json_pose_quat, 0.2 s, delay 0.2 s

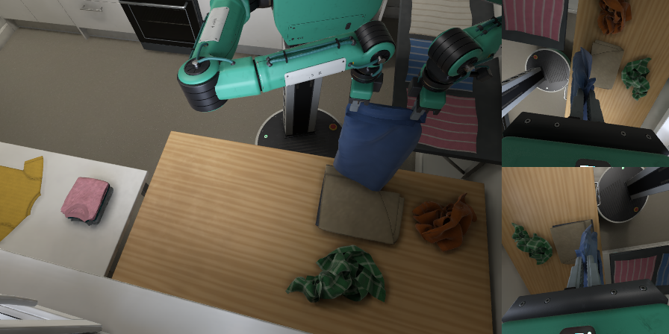R 452 15 1259, 1 1 -100, -94 33 -1, 7. L 505 159 1262, 0 0 -100, 94 -34 0, 7. Base. Camera 949 -250 1984, -44 -4 -90, 10 99 -9
{"right": {"position": [0.452, 0.015, 1.259], "rotation": [0.006, -0.578, 0.816, 0.000], "gripper": 0.007}, "left": {"position": [0.505, 0.159, 1.262], "rotation": [0.000, -0.818, -0.575, -0.002], "gripper": 0.007}, "base": [0.000, 0.000, 0.000]}

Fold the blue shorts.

{"right": {"position": [0.457, 0.012, 1.254], "rotation": [0.001, -0.578, 0.816, -0.001], "gripper": 0.005}, "left": {"position": [0.512, 0.156, 1.257], "rotation": [0.000, -0.818, -0.576, -0.004], "gripper": 0.004}}
